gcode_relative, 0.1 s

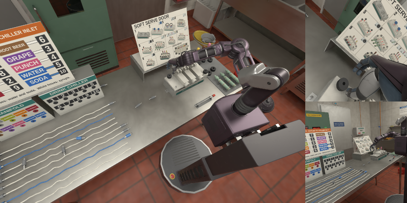R 503 94 972, 1 1 -100, 97 25 1, 40, tips 12 13 104, 20 66 105, 5 66 105, -8 34 55, -18 33 49. Base. Camera -108 435 1703, 48 -18 -86, -29 -96 4

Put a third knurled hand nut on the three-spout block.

G91 G1 X10.8 Y-14.4 Z9.8 A-0.1 B0.3 C0.3 S40.4
M100 (thumb) 0.9 0.0 0.1
